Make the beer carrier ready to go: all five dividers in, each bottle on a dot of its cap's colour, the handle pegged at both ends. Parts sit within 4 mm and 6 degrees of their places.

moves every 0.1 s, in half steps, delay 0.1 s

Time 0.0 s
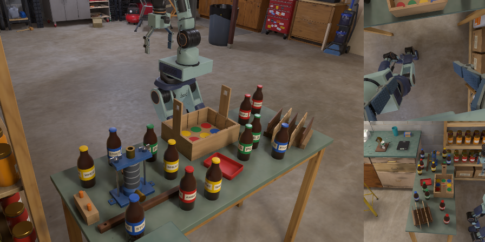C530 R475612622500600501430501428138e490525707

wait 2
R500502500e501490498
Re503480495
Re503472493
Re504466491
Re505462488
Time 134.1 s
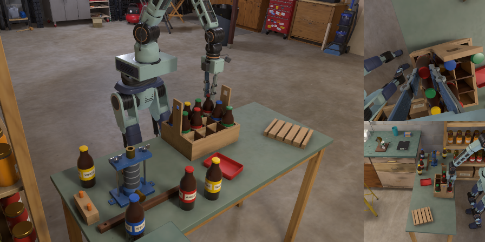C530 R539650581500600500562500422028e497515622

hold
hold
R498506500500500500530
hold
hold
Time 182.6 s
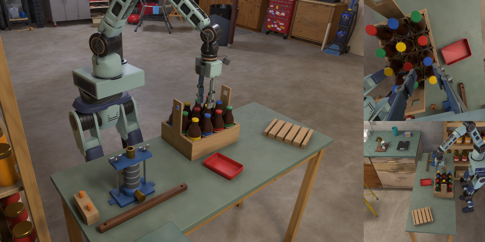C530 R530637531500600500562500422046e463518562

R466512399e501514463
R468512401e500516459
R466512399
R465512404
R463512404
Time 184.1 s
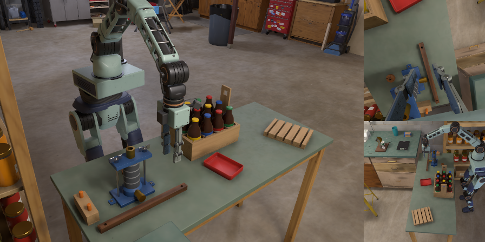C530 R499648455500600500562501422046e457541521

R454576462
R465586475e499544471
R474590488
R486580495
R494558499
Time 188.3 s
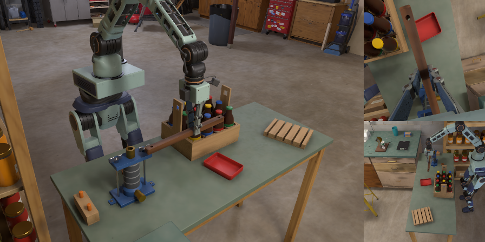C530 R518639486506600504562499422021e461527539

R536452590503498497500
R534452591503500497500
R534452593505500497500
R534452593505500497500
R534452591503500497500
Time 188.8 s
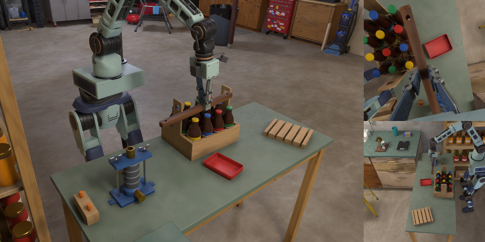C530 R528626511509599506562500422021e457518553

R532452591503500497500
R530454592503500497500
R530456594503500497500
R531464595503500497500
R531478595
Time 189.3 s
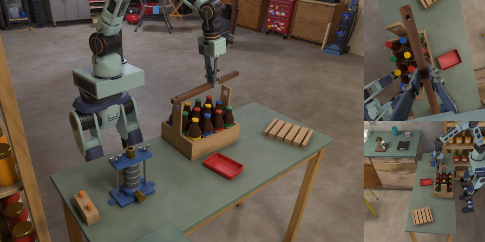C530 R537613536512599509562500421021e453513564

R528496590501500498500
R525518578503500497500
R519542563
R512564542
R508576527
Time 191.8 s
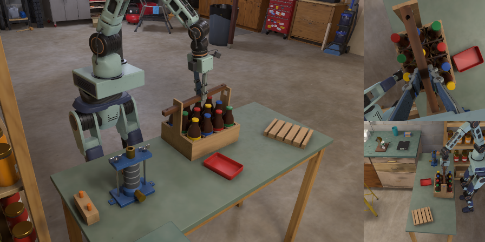C530 R527636548510599508562500421021e454513566

R503520503489500515500
R502516501490500511500
R500508500493500506500
R500502500
hold
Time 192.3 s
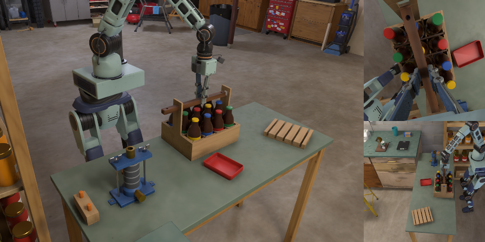C530 R527640549500600500562500421021e461516568

hold
R505500505
R511500512
R513500513
R515500513
R520500516
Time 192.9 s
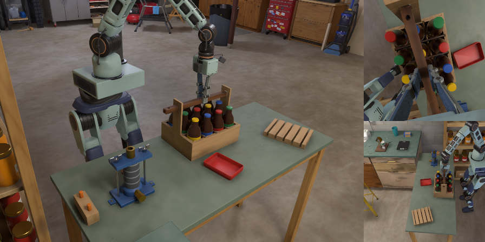C530 R529640550500600500562500421021e462516569

R525500521
R528500522
R523502519
R513502511
hold
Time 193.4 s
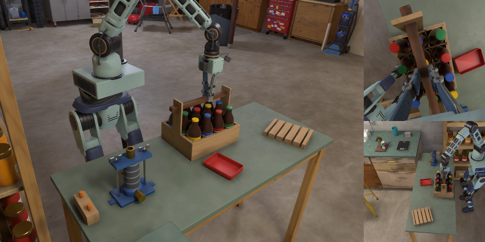C530 R535641555500600500562500421021e466518570

hold
R500502500
hold
R500502500500500500513
hold
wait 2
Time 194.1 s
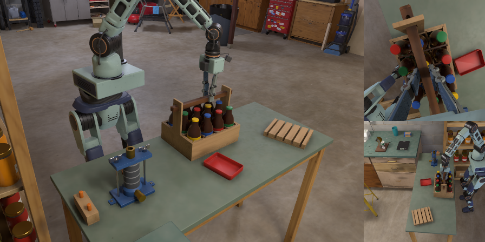C530 R536641556500600500562500422031e466519570

hold
hold
R500476500
R497452497
R489432490
R480424478
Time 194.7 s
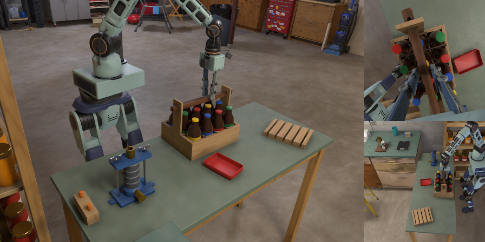C530 R535636556500600499562500422034e464517571

R465432463
R451450448
R438472437
R431488426
R428502422
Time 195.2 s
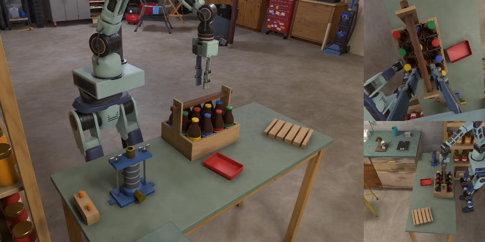C530 R525620544500600500562499422034e450510570

R426510423
R427518425
R429518424
R428520422498500500500
R427520425
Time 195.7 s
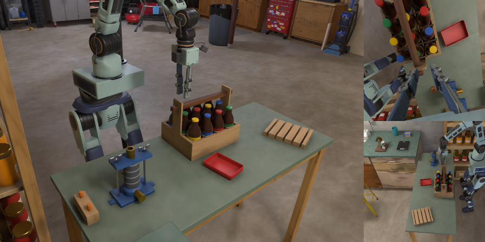C530 R505623523500600500562500422034e442509567

R429518424
R426520423
R429520424
R429520424e504508472
R429518424e505510468
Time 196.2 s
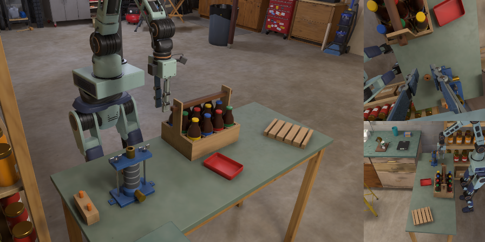C530 R485629502501600500562500422034e440509560

R429520424
R427520425
R426518423
R428518422
R429520424
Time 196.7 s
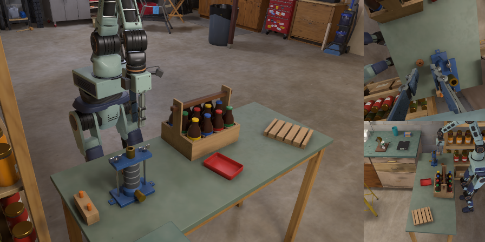C530 R465634481501600500562500422034e439513549

R427520425
R427520425
R427520425
R429522426
R429530426
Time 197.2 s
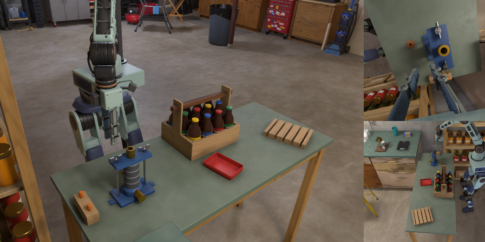C530 R445639460501600501562500422034e436521533

R432538430
R437550435
R445562441
R456578453
R469586466e495558454
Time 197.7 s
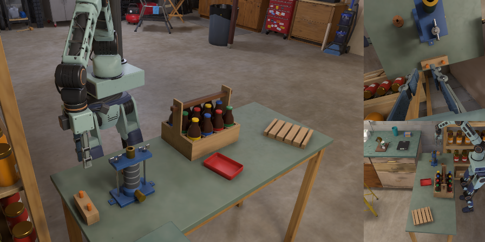C530 R428651442501600501562500422034e429535516

R483576481
R494560493
R500532498
hold
hold
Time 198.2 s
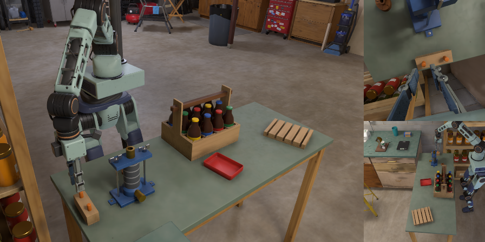C530 R423669437500600500562500422034e428546507

hold
hold
R500524500
R500548502
R500552502
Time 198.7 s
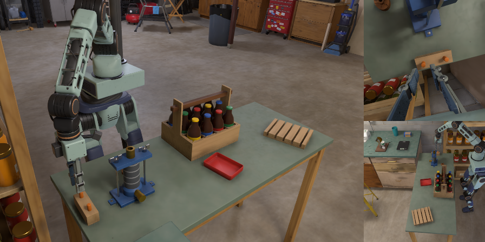C530 R423671437500600500562500422034e428547507

R500540500
R498522500
hold
R500500500
hold
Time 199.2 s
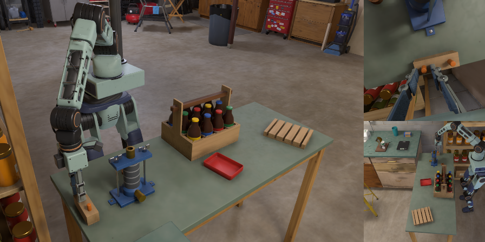C530 R423680437500600500562500422034e428552504

hold
hold
R500500500500500502466
hold
hold
hold
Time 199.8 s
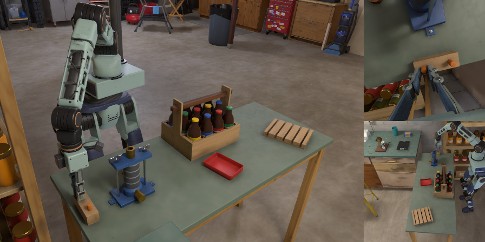C530 R423680437499600500562500422014e428552504

hold
hold
R500488500
R500466500
R503442503
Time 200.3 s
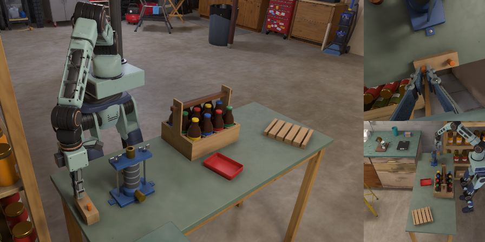C530 R423678437500600500562500422012e428552504

R509424510
R520418524
R534422541
R546430555
R556440565502500500500
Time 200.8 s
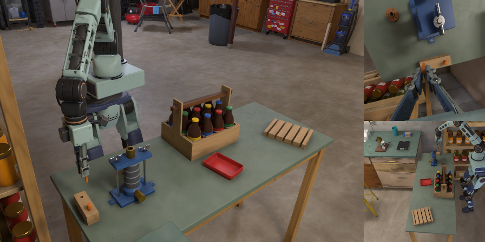C530 R429658444500600499562500422012e430538514

R562450570e529446563
R562456572e527452561
R565460573e521456561
R565464575503500497500e517460562
R566466577
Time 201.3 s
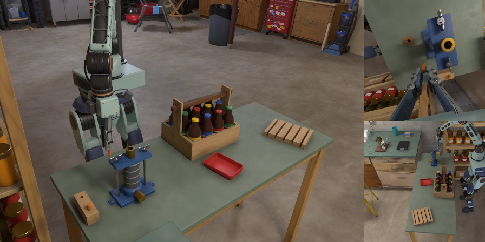C530 R445644463500600499562499422012e436522531

R563464575
R565464575
R565466575
R566466577
R565466575
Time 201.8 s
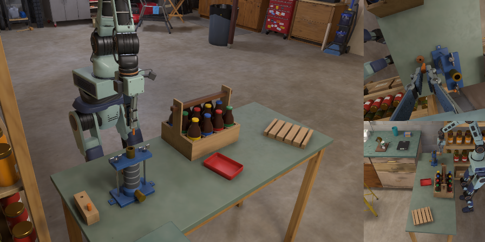C530 R463635484501600500562499422012e438513549

R565464573503500497500
R565464575
R565466575
R565466575
R566466577
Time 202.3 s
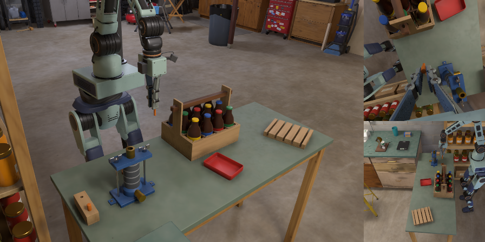C530 R481625505502600501562499421012e436508563

R563468575502498500500
R559472568
R551478560
R537490543
R522506524501500498500
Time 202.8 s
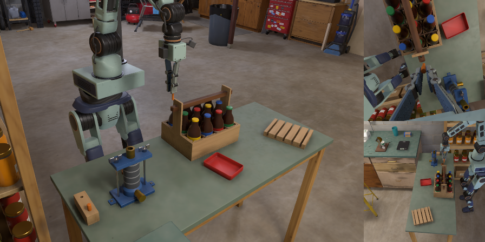C530 R496618524501600501563500422012e434506571

R511512512
hold
hold
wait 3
R500500498
hold
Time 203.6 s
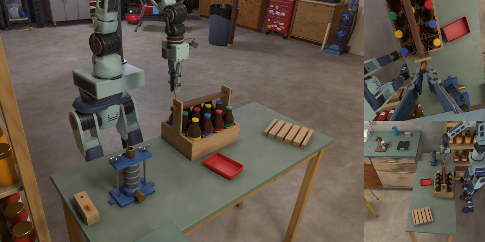C530 R498619526502600501562500422012e435506571

hold
hold
R502518501
R501534504
R501536504
R500530502
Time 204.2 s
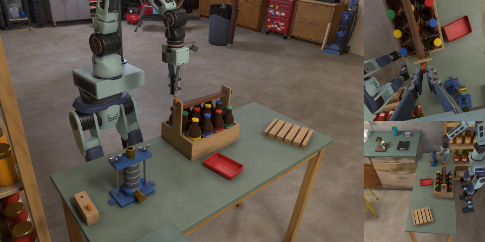C530 R498623526502600502562500422012e437507570

R500524498
R497520497
R498522499500500502500
R500532498499502504500
R502542500497500505500
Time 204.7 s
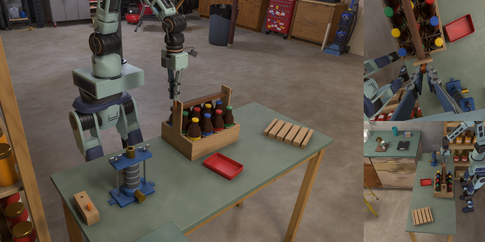C530 R498629526502600502562500422012e439507568

R502530501497500503500
R500516502497500503500
hold
R502500500500500500500
hold
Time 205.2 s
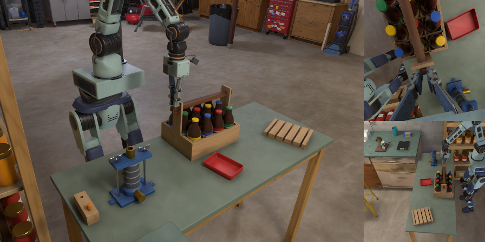C530 R498635526499600500562500422012e444509566

R500500500500500500518
hold
hold
hold
hold
